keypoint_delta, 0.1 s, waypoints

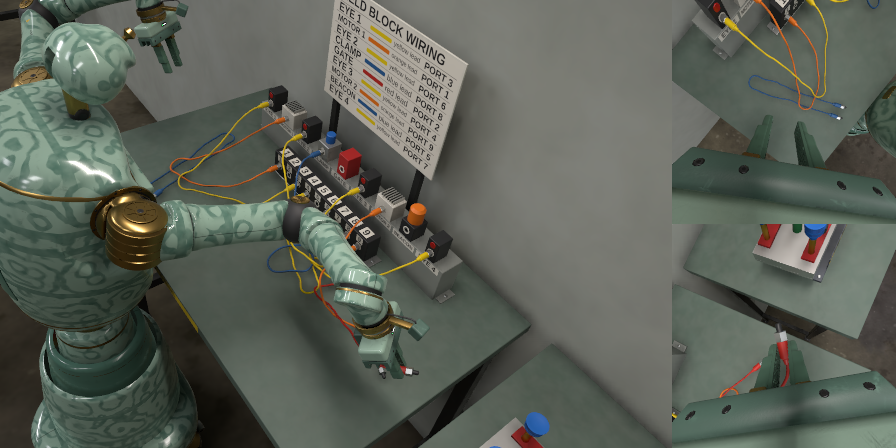R 220 910 538, 46 88 -13, -29 0 -96, 13. L -332 822 1331, 31 94 -14, -44 1 -90, 32. Base. Camera 1937, 8 71 70, 99 -12 0

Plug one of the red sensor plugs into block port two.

R488511430538466551564466574 L499500501501500498501500499 B500500500
